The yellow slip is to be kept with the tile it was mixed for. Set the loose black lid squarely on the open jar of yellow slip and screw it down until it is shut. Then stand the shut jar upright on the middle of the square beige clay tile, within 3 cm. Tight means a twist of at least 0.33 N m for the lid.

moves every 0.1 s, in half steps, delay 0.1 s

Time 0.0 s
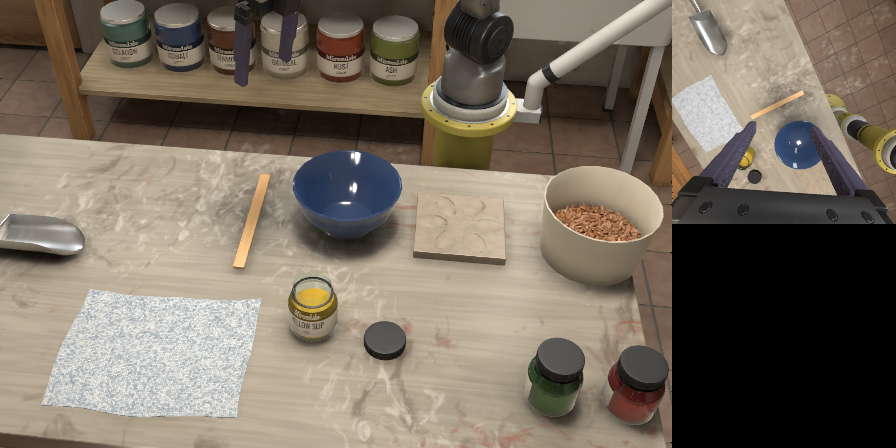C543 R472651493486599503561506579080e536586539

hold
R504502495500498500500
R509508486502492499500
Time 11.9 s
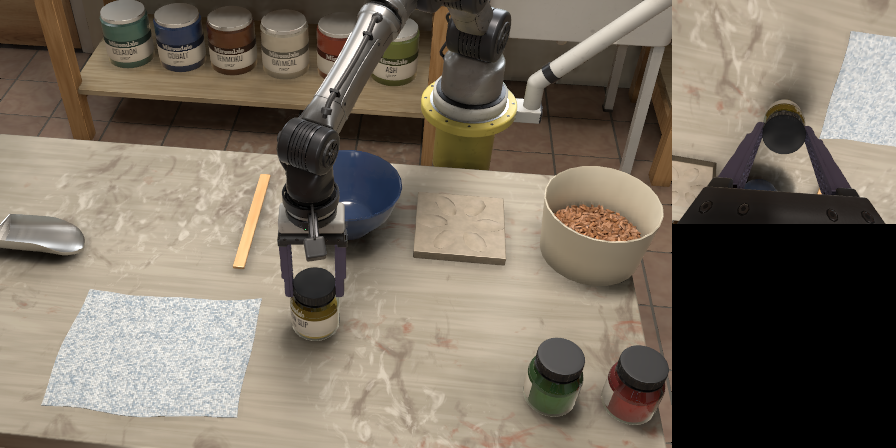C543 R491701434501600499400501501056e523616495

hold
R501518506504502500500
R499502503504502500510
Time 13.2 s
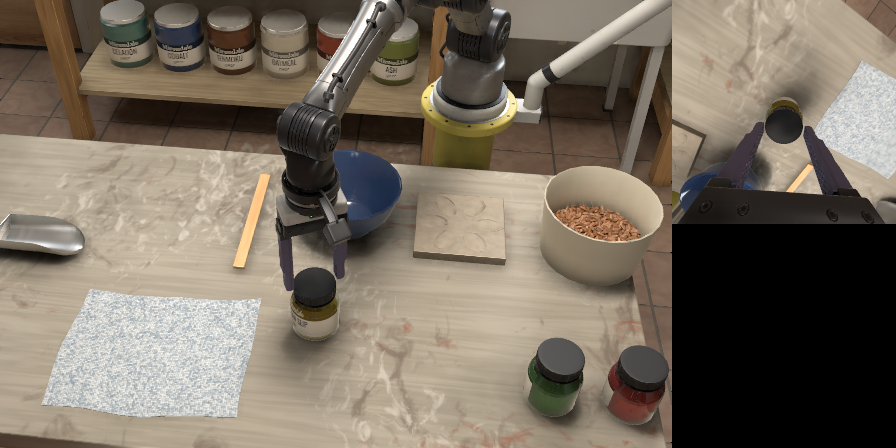C543 R491694434500600501411501454044e524615496

R500500500500444500500
R502502499500464500500
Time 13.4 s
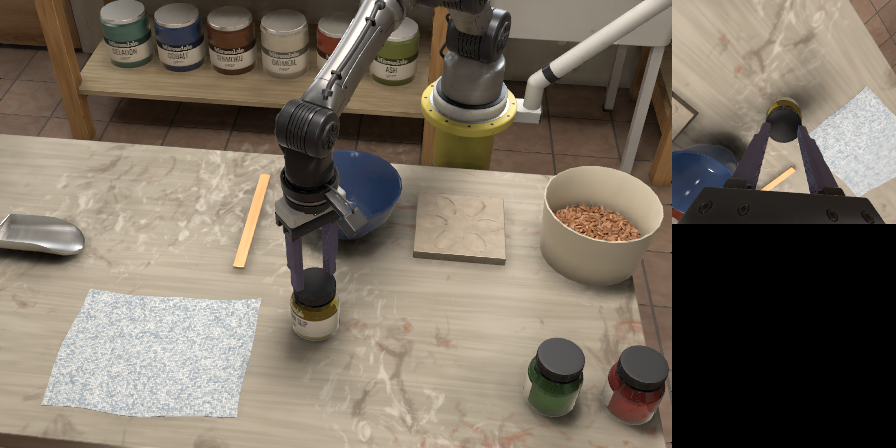C543 R491693434500600501424501435039e524615496

R500506500500482500500
R500508500500494500500
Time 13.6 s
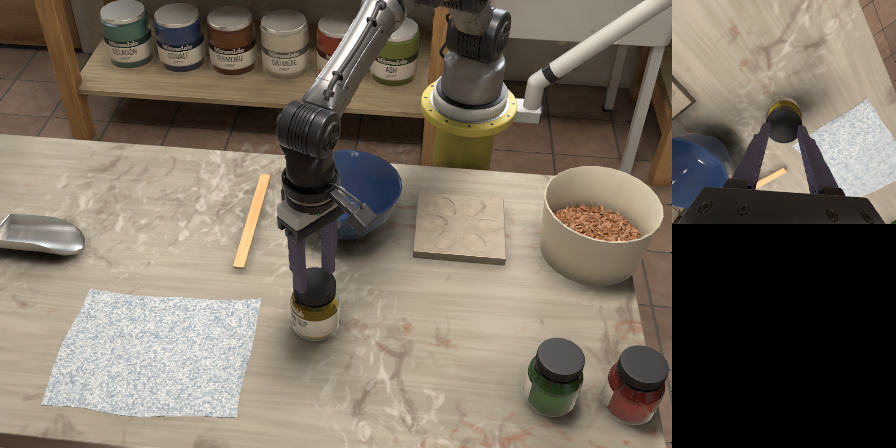C543 R491694434500600501429501429039e524615496

R500510500
R500510500
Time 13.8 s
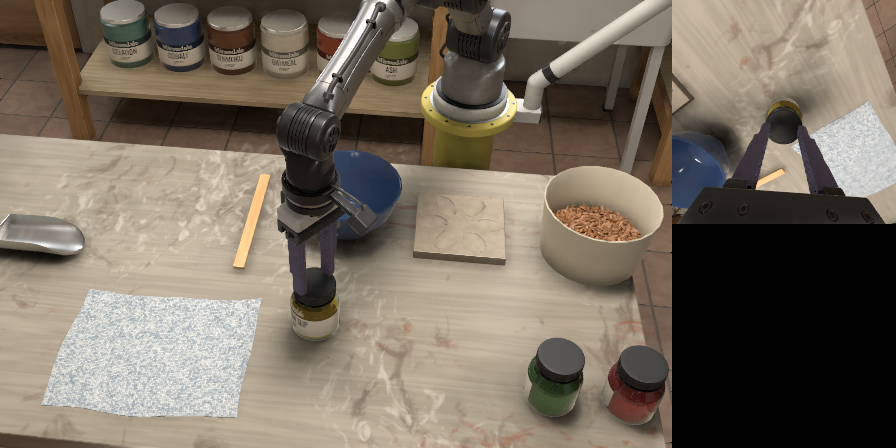C543 R491695434500600501430501429039e524615496

R500506500
hold
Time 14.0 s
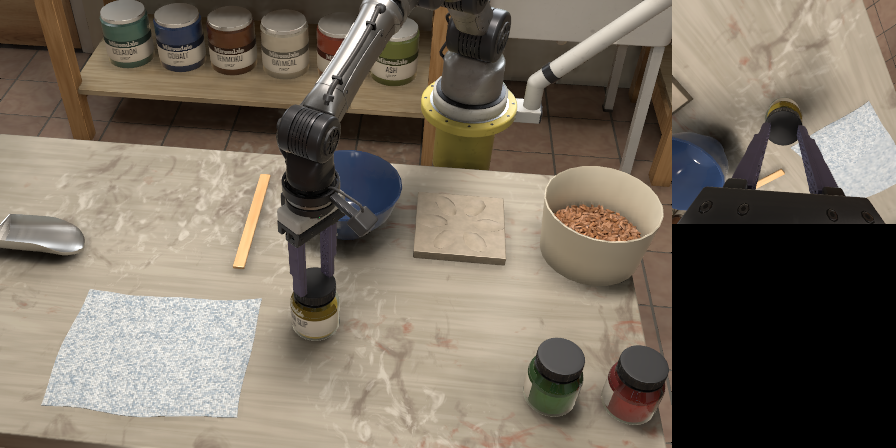C543 R491695434500600501430500429039e524615496

hold
R501508502
R502514504502500499500
R503520505504500498500
R505526509
R505530509
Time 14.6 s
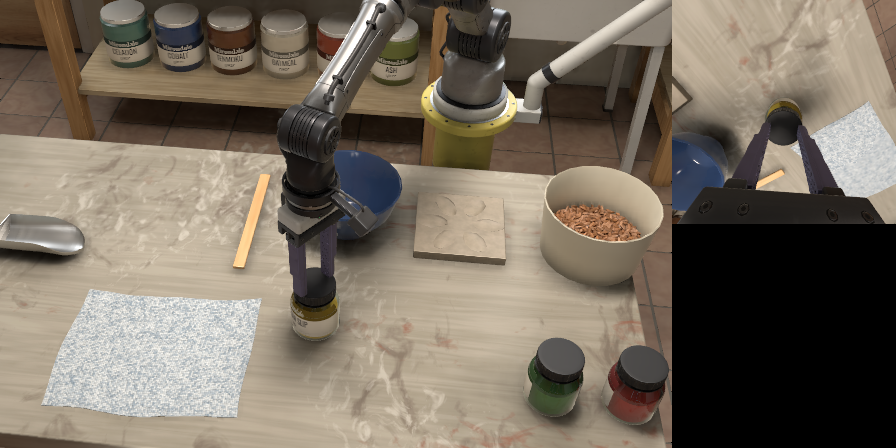C543 R491695434500600501430500429039e524615496

R505536509505500497500
R505538509
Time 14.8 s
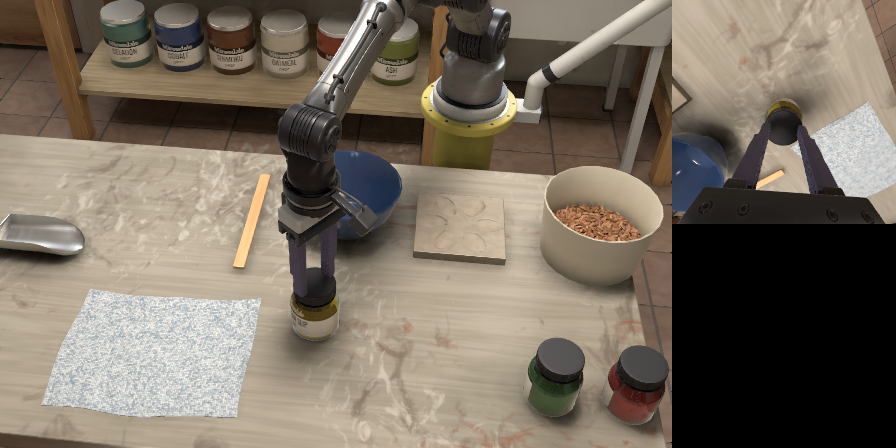C543 R491695434500600500430500429039e524615496

R506542511
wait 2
R506548511507510496500
R507552512507520496500
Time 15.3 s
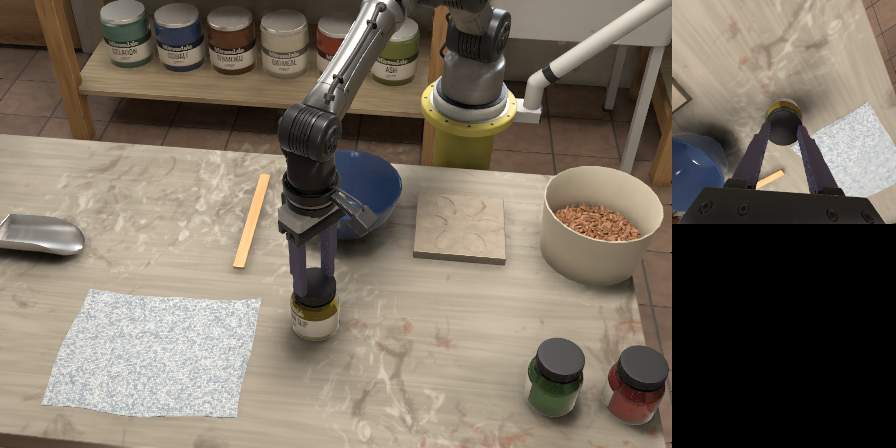C543 R491695434500600500429500429039e524615496

R507554512507532496500
R507554512507542496500
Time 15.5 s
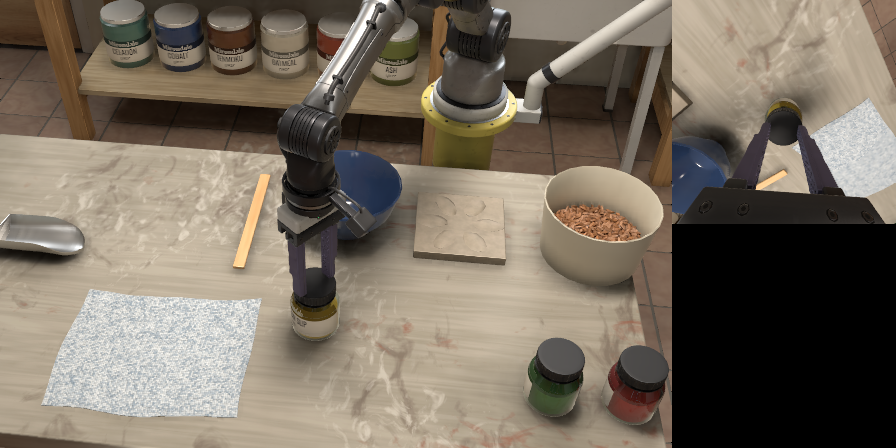C543 R491695434500600500424500435039e524615496

R507554512507550496500
R507554512507552496500
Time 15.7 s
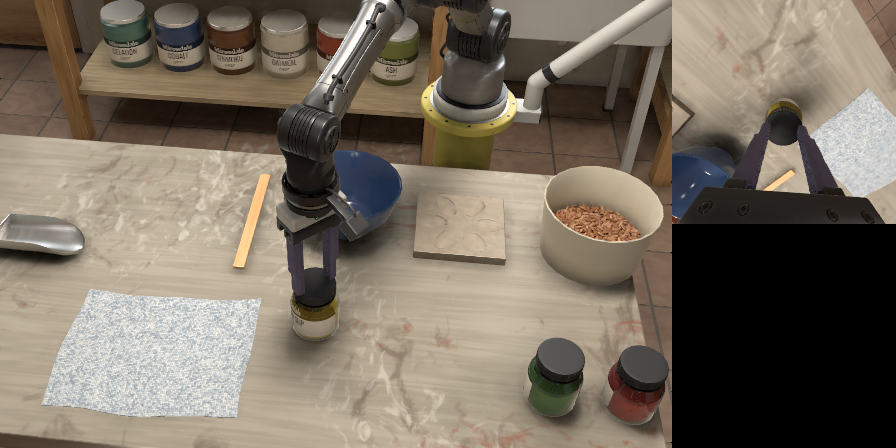C543 R491695434500600500414500448039e524615496

R507554512508552498500
R507554512508550498500
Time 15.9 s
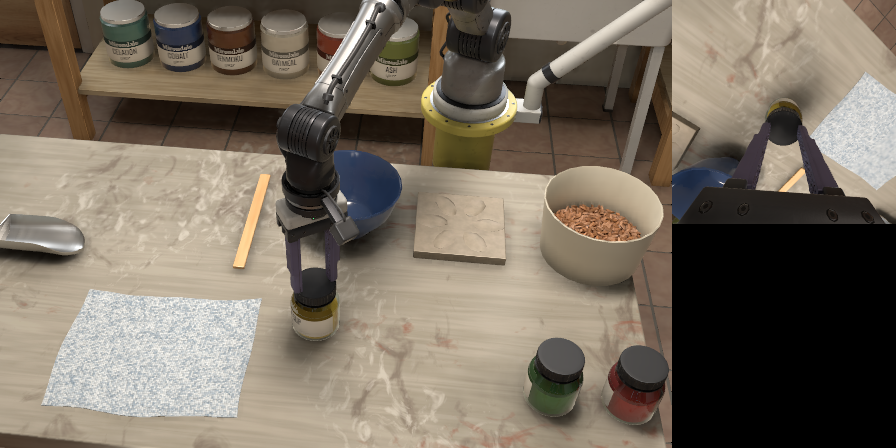C543 R491695434500600500406500465039e524615496

R507552512507542496500
R507554512507536496500
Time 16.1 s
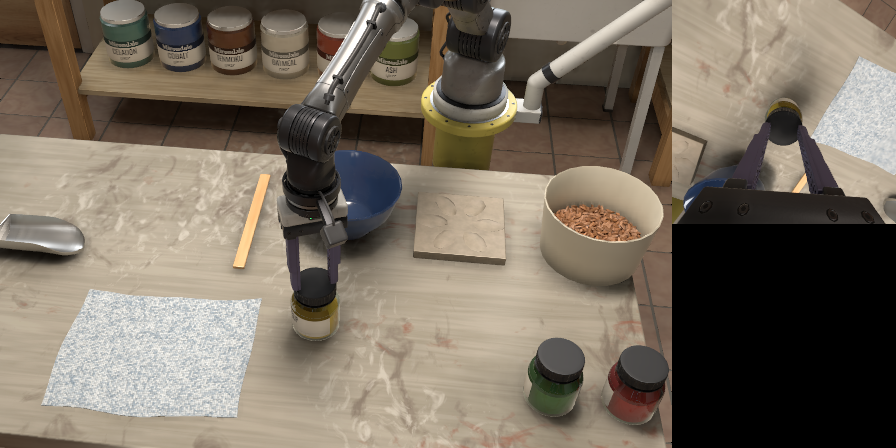C543 R491695434500600500402500481039e524615496

R507554512507530496500
R507554512507522496500
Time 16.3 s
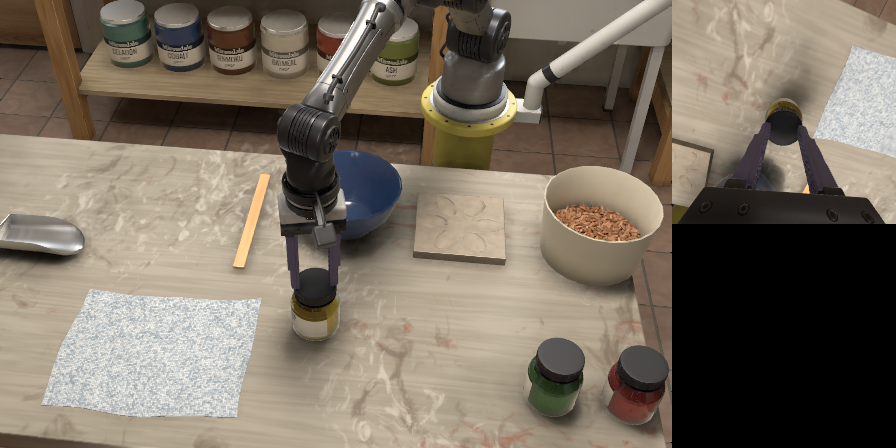C543 R491695434500600500400500492039e524615496

R507554512507516496500
R507552512507512496500
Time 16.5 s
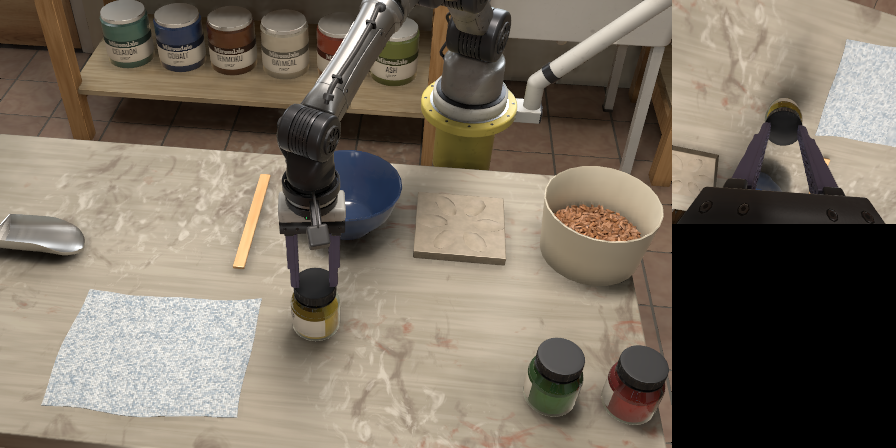C543 R491695434500600500400500498039e524615496

hold
hold
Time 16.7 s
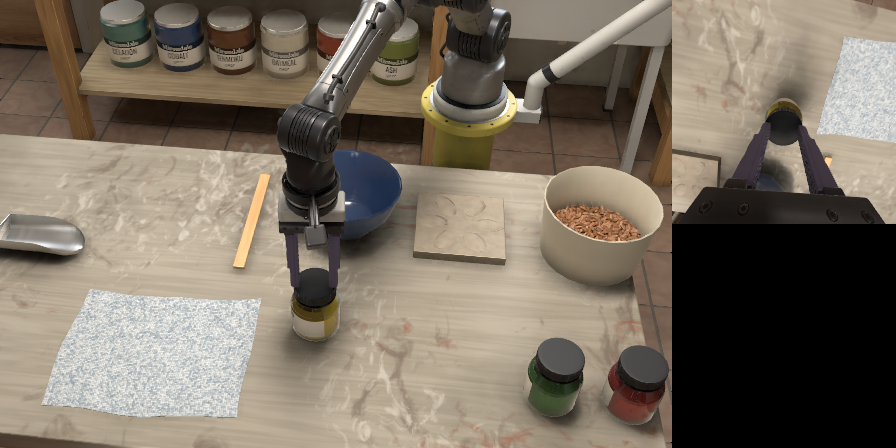C543 R491695434500600500400500500039e524615496

R504526507505504497500
R499504503504504498540
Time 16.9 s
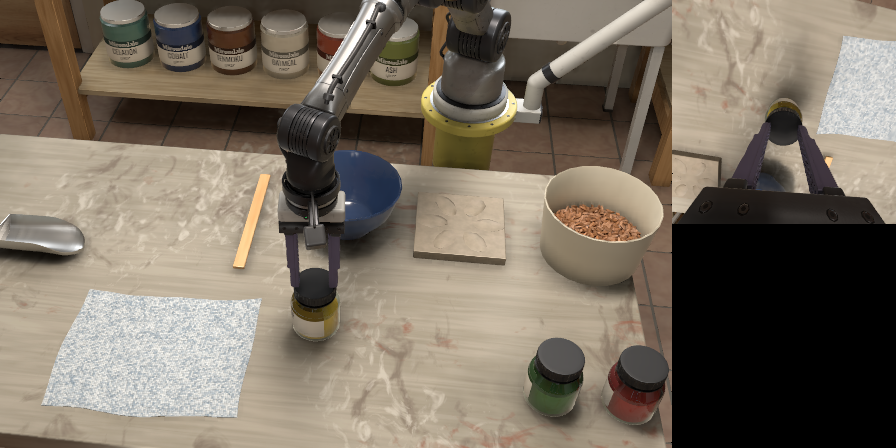C543 R491695434500600500400500501039e524615496

R500498500502502499540
R500498500500502500535
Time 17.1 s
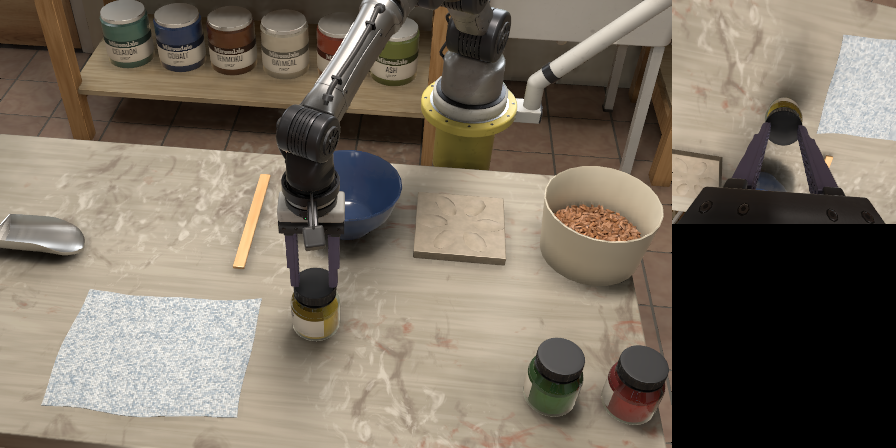C543 R491695434501600501400501501052e524616495

R500498500
hold
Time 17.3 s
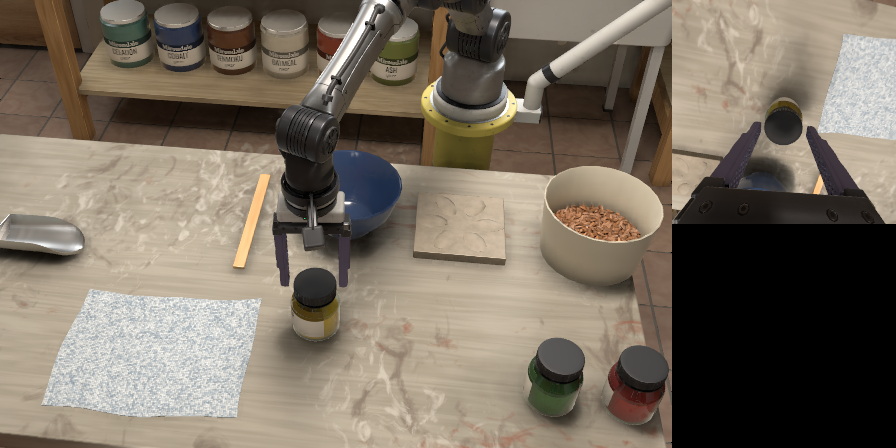C543 R491695434501600501400501502079e524615496

hold
hold
R500504500496504500500
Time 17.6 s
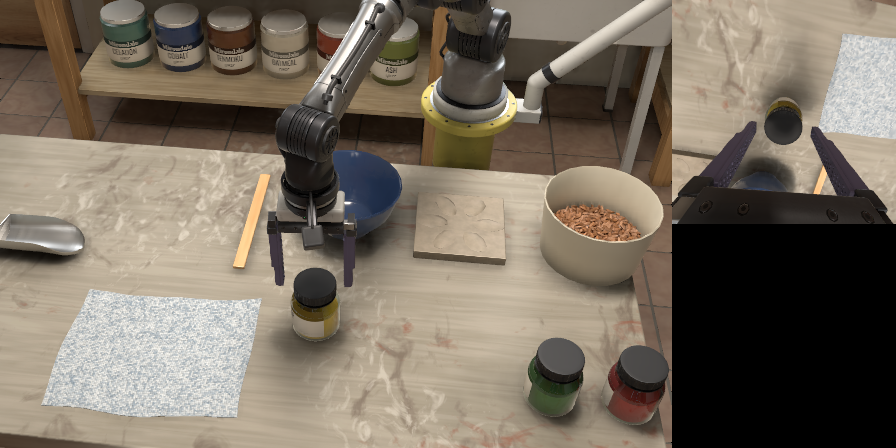C543 R491695434501600501400501502079e524615496

R499508498491508500500
R498516496481514503500
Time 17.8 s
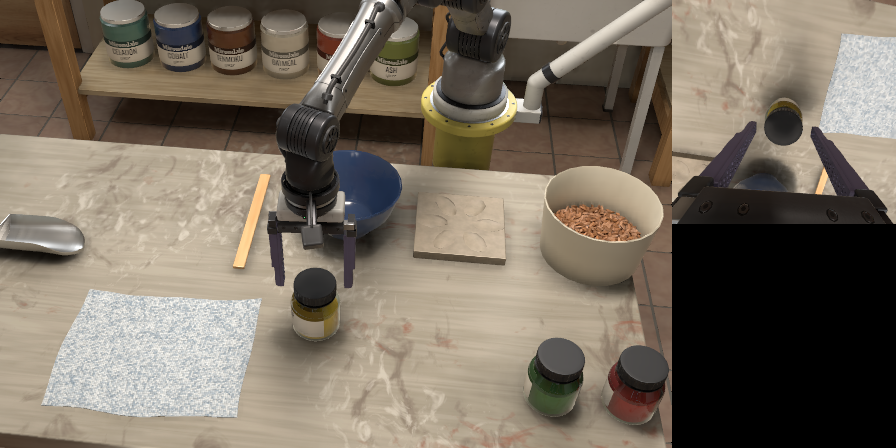C543 R491696434501600498400501505079e524614497

R499526498472520504500
R500532496466524505500
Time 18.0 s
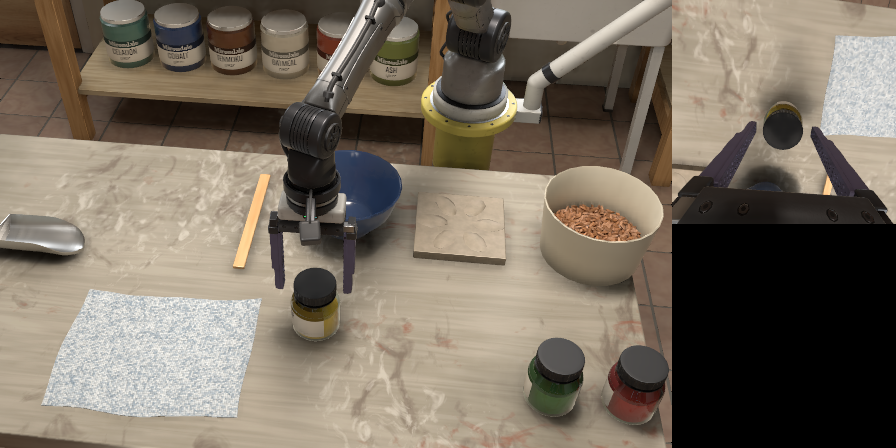C543 R491699433499599488401500512079e525611501

R499534494463526507500
R498536496460524510500
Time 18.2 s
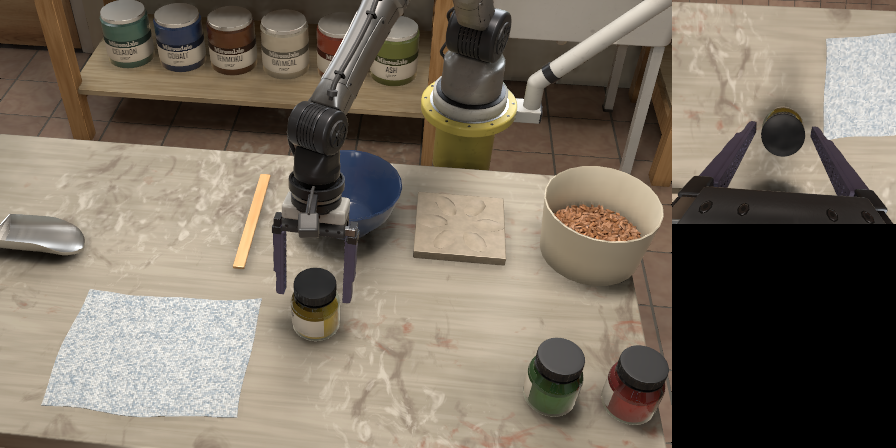C543 R491703433494596474402500522079e526608505

R498534496461522512500
R500530496465516510500
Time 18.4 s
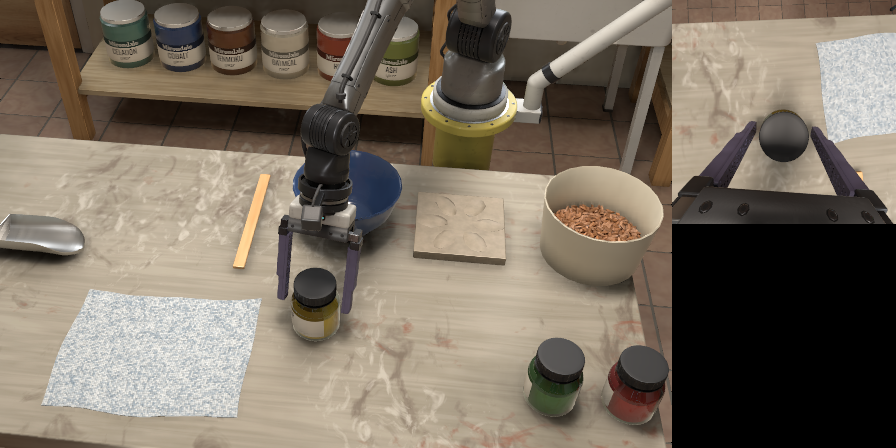C543 R491707432487591461405500530079e528607508

R498524496469510510500
R496518500480504509500
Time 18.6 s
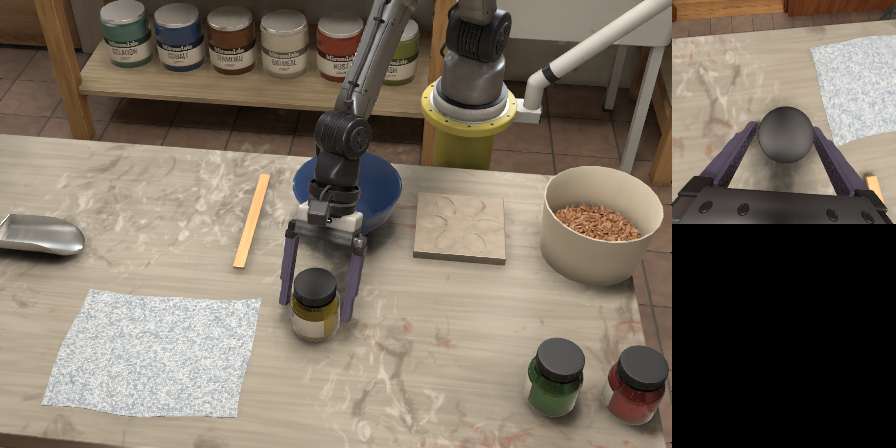C543 R491710432483585451406501534079e529608510

R497510499488502507465
R499504498
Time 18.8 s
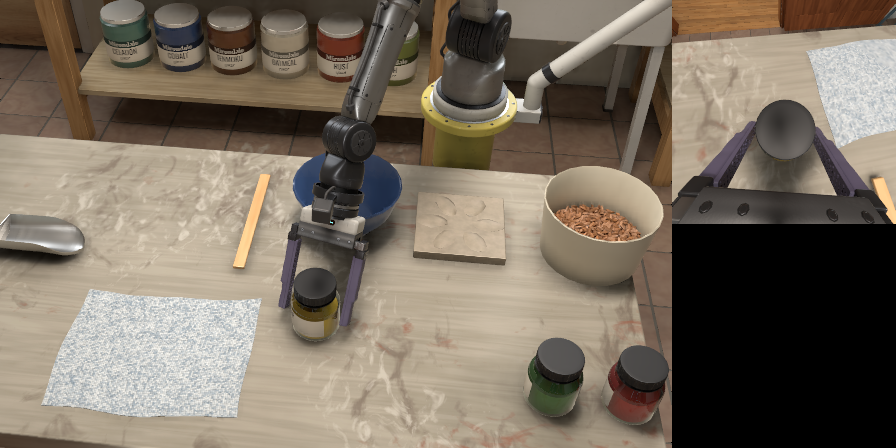C543 R490711432480582447406500535073e530610512

hold
hold
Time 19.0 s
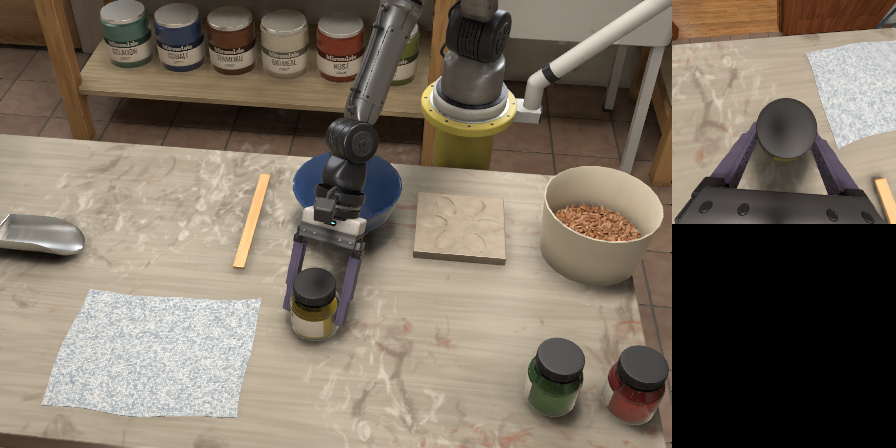C543 R490711432480582447406500535066e530611512

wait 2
R500488500
R500474500
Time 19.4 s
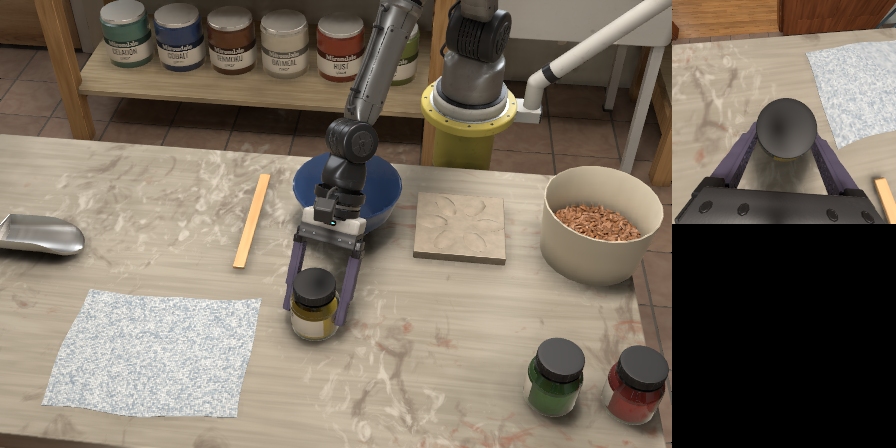C543 R490711432480582447406500535066e530610512

R505454497498498501500
R520446499499496498500
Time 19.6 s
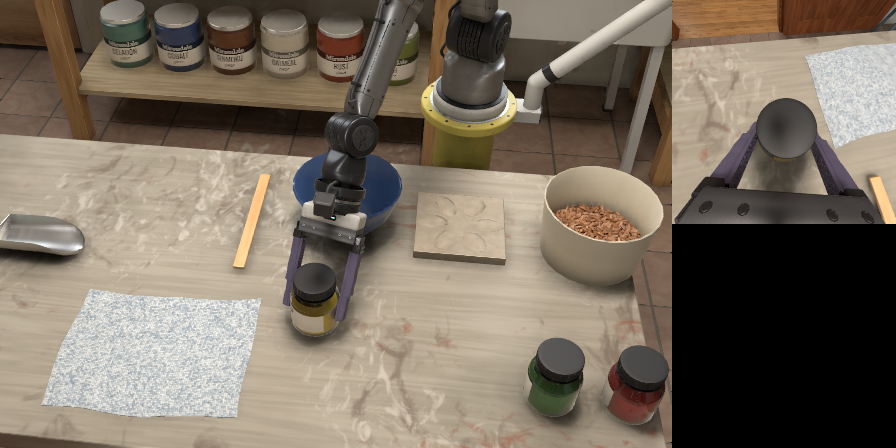C543 R491706432480582446406500535066e531607513

R539452504499492498500
R557466513500488500500
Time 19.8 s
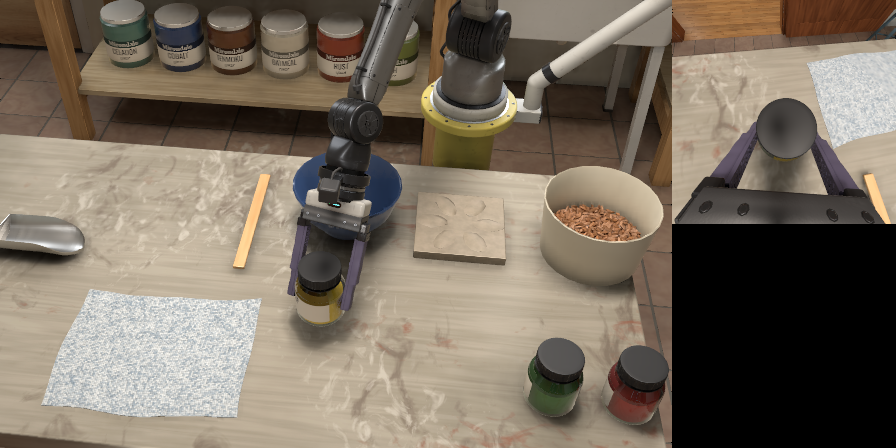C543 R495701432482582446405500532066e533603516

R577482529500484500500
R591492546500482500500
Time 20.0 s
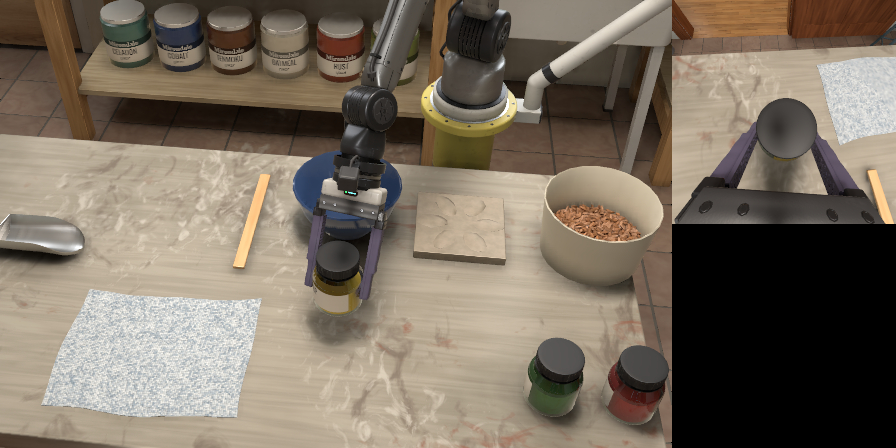C543 R503699435485582445404500526066e538601520

R598498563500482500500
R600498576500482500500
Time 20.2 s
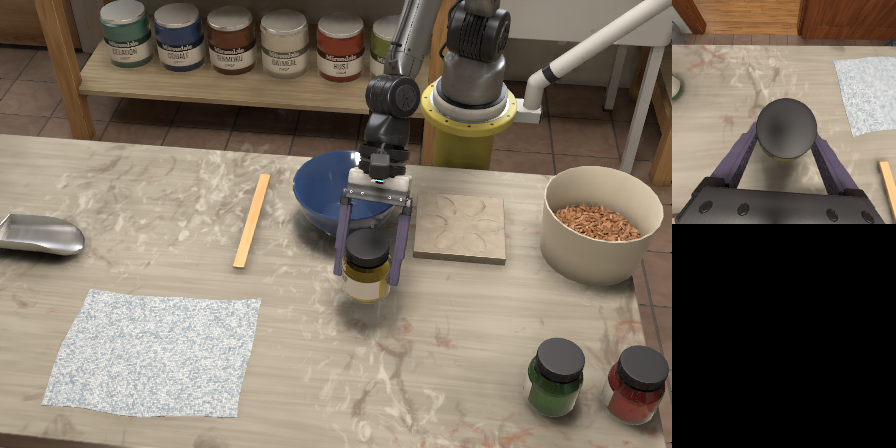C543 R514699442489582444402500520066e543599527

R598498581500480500500
R597500584500480500500
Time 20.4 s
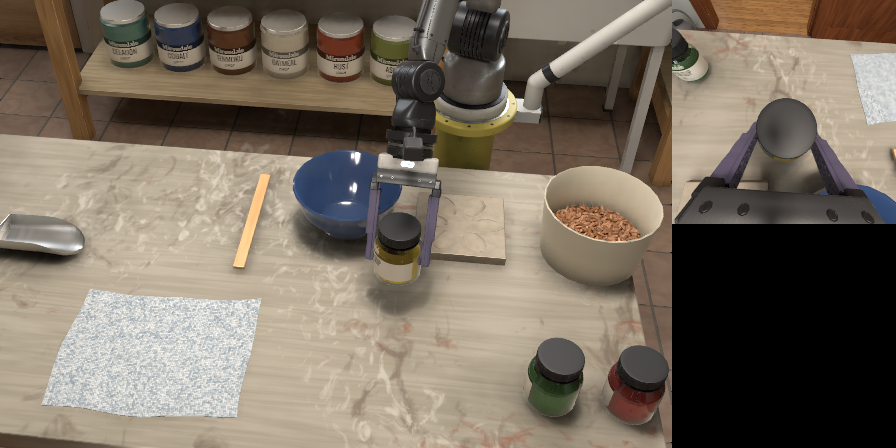C543 R525698451493582443401500512066e549598537

R593500584502482499500
R581500583502486499500
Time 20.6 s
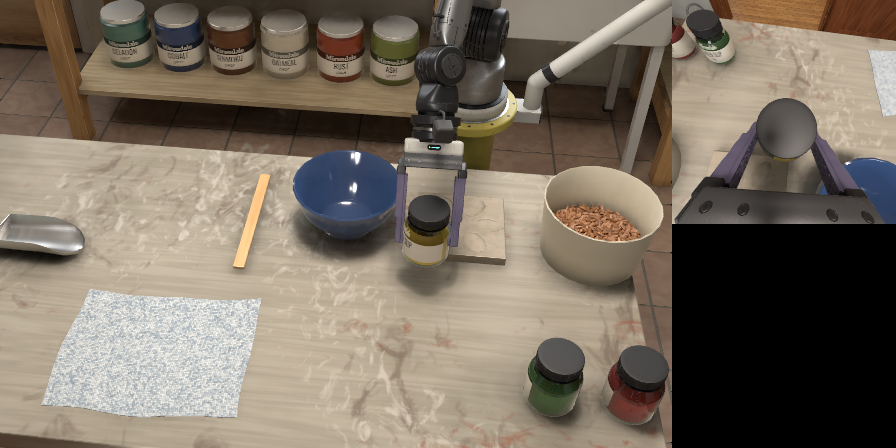C543 R535699460496582443400500506066e554598547

R562504582501488497500
R544512578501492497500
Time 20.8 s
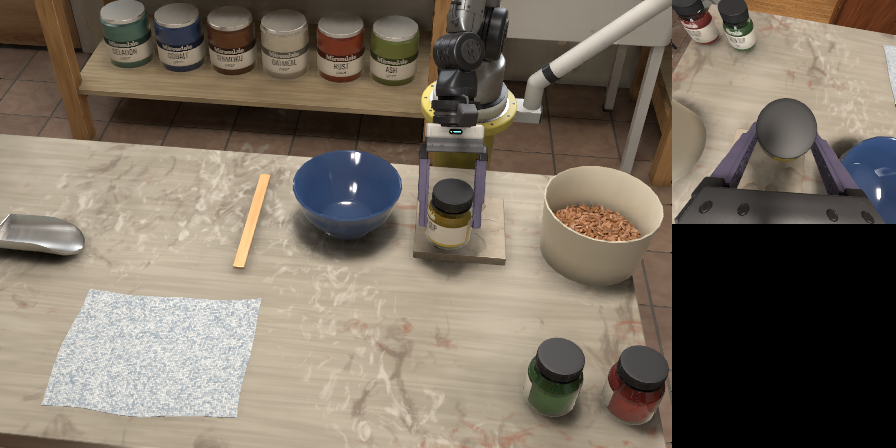C543 R542699469499582443400500501066e557598557

R526522561500496500500
R510530544
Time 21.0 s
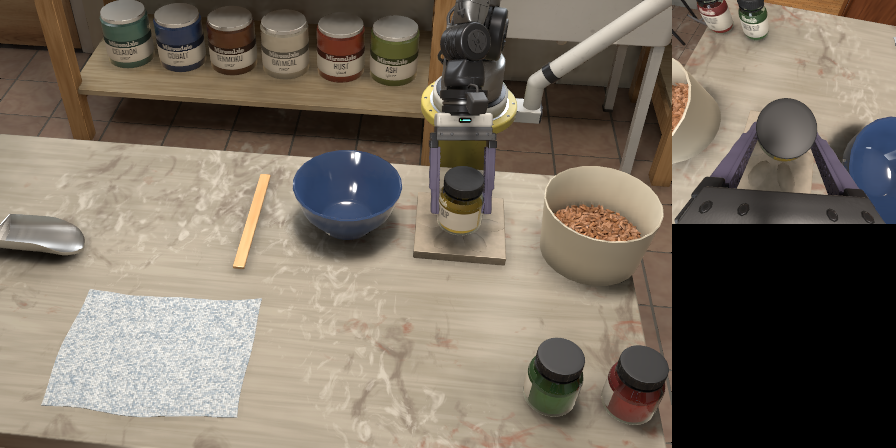C543 R546701476500582442400500500066e559600564

R503530526
R502526512
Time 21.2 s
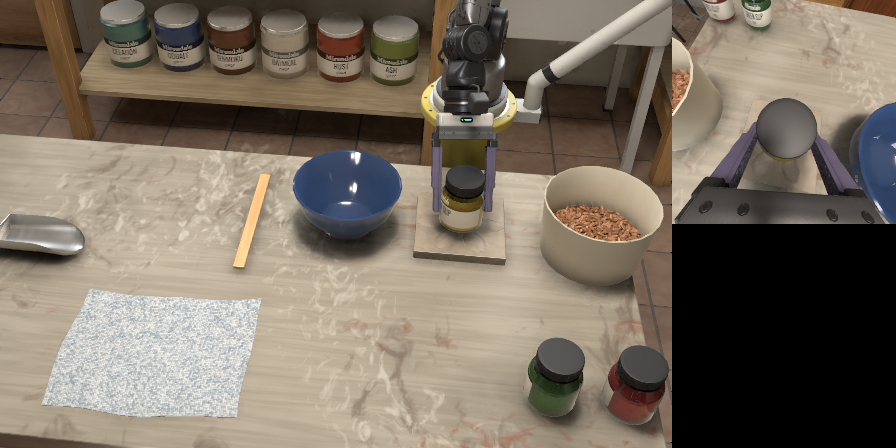C543 R546705480500582442400500499066e560603567

R500516504
R500506500
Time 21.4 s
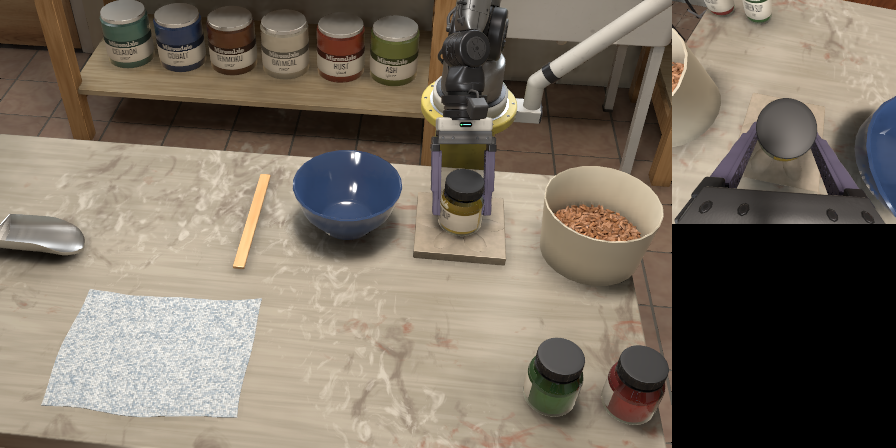C543 R546707480500582442400500500066e560605567

R500502500
hold
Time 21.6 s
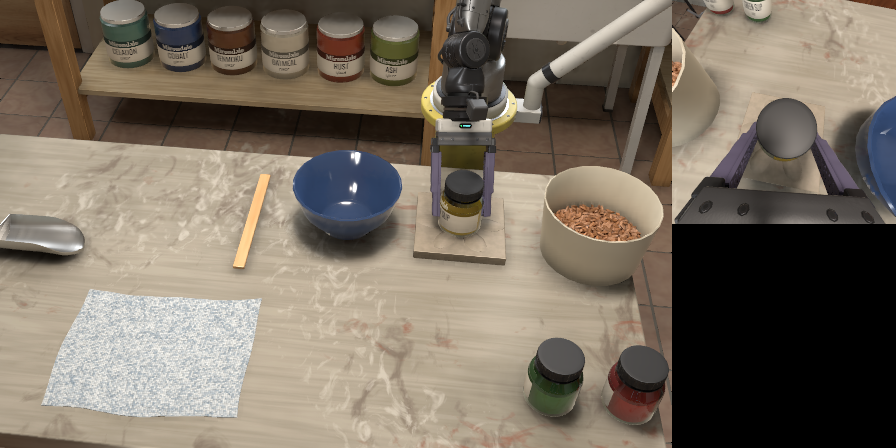C543 R546707480500582442400500500066e560605566

hold
R500498500
hold
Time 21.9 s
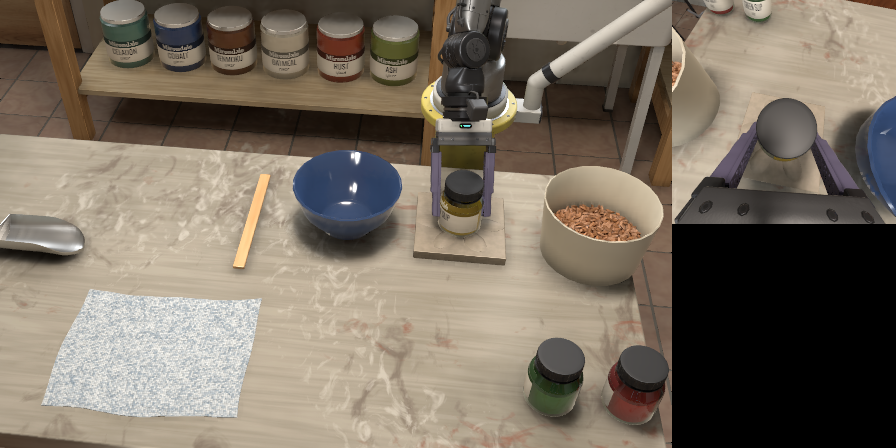C543 R546707480500582443400500500066e560605566

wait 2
R500500500500500500514
hold
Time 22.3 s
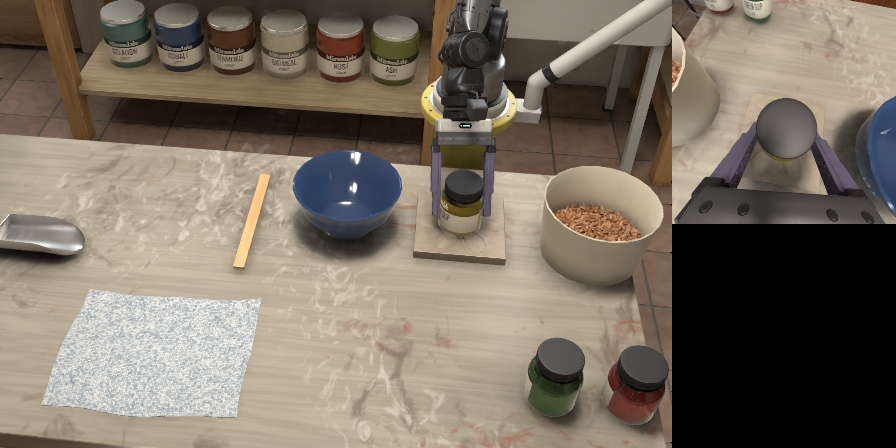C543 R546707480500582443400500500066e560605566

hold
hold
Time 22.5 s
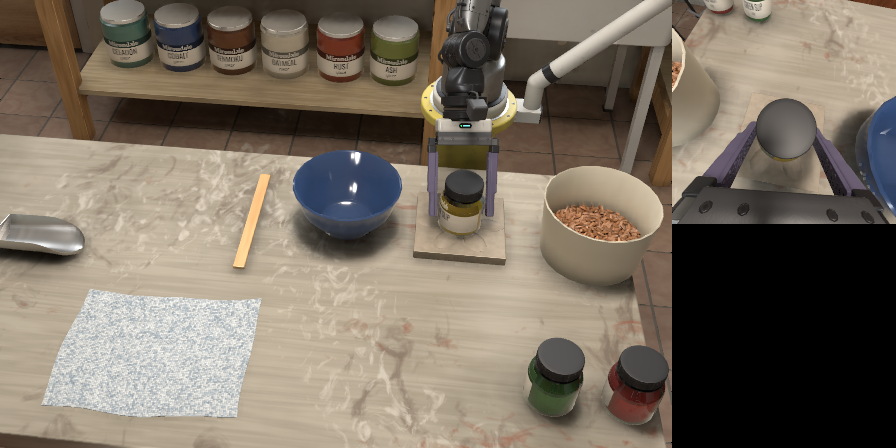C543 R546707480500582443400500500080e560605566

R500496500
R499482503
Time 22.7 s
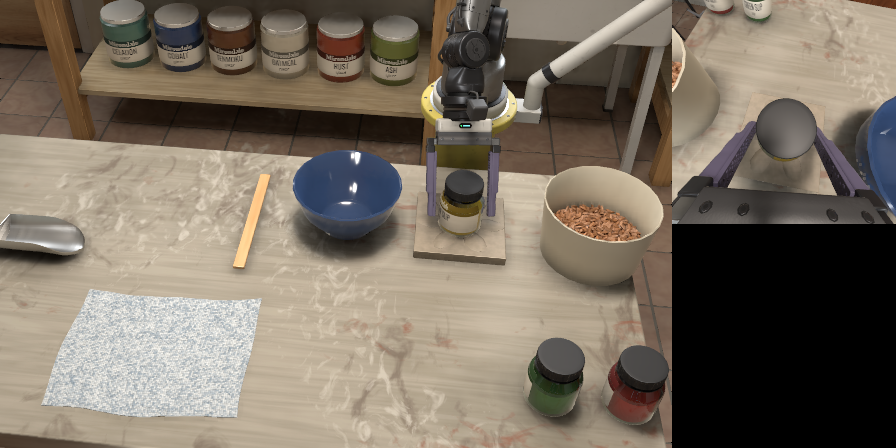C543 R546707480500582443400500500080e560604566

R499460507
R501434511
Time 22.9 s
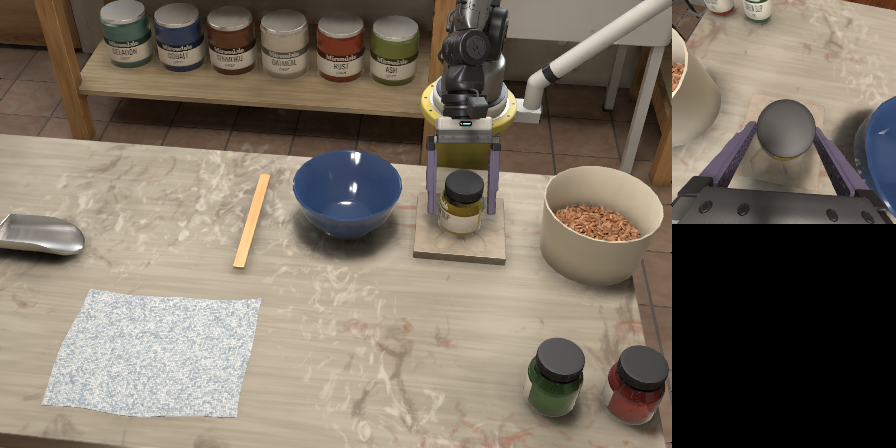C543 R546704480500582443400500500080e560601568

R499416512e510440531
R499408512
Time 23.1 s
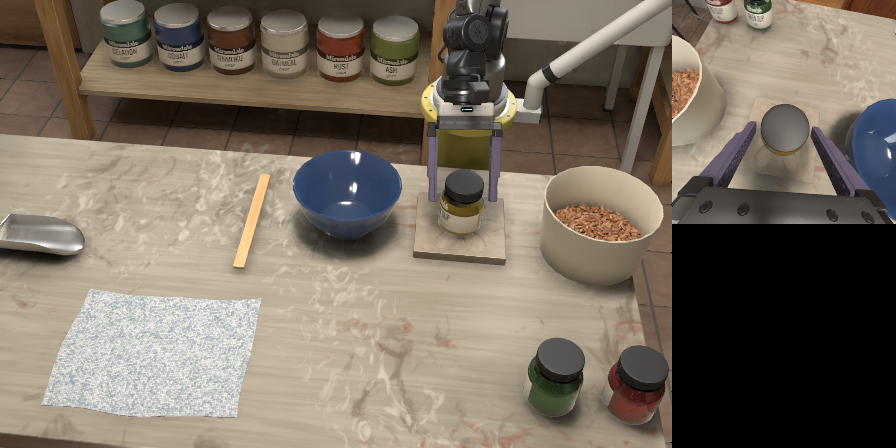C543 R546696482500582443400500499080e561594571

R499412512
R499434510
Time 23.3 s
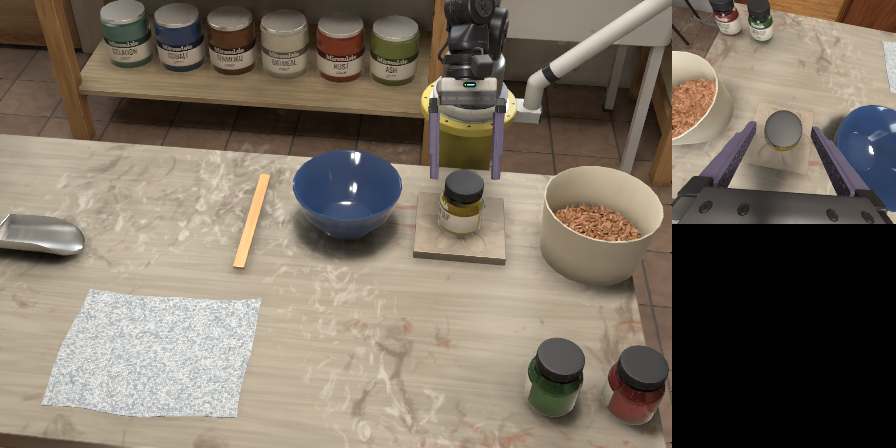C543 R546685483500582442400500499080e563589576

R498458505
R501482502
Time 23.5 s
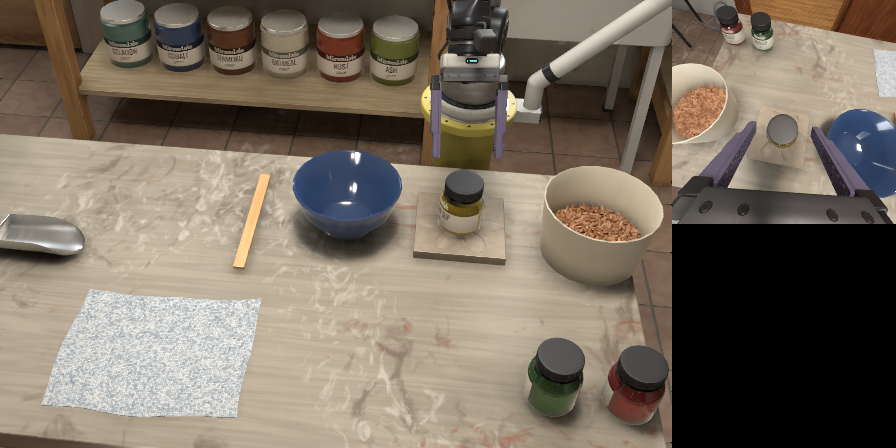C543 R546679484500582443400500500080e564587579

R500496500
R500500500
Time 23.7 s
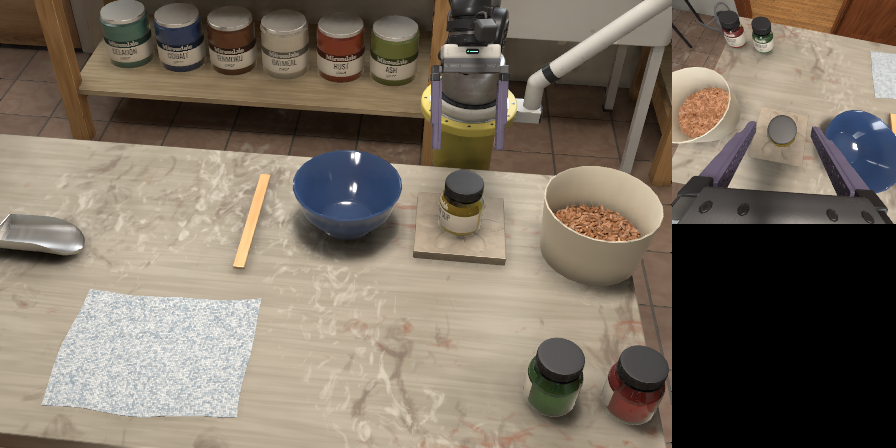C543 R546678484500582443400500500080e564587579

hold
hold
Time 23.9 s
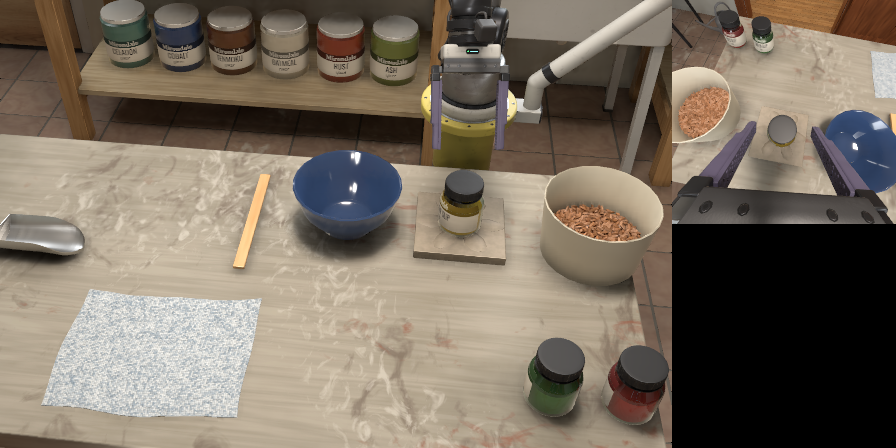C543 R546678484500582443400500500080e564587579

hold
hold
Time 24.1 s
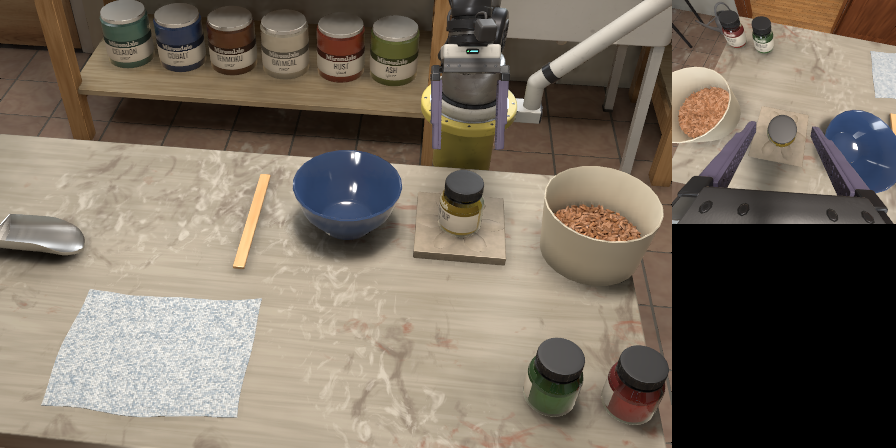C543 R546678484500582443400500500080e564587579

hold
hold
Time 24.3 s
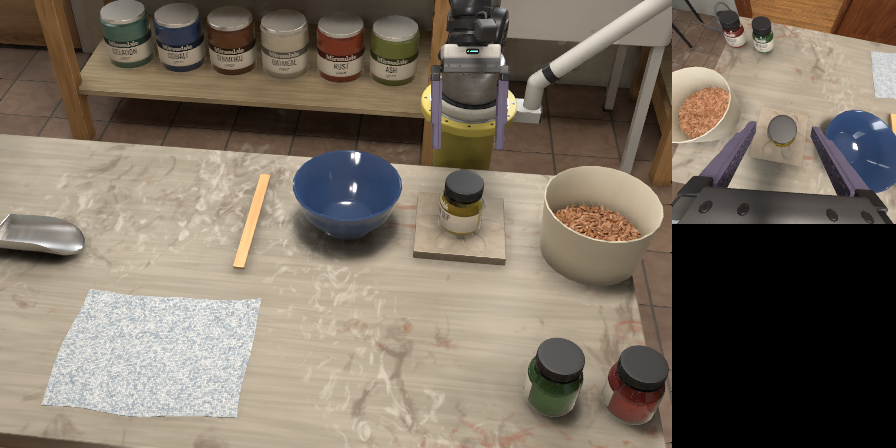C543 R546678484500582443400500500080e564587579

hold
hold
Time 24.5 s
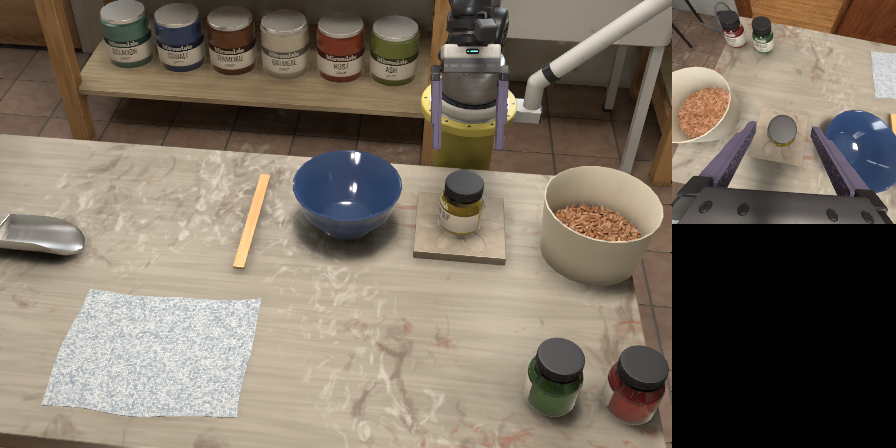C543 R546678484500582443400500500080e564587579

done
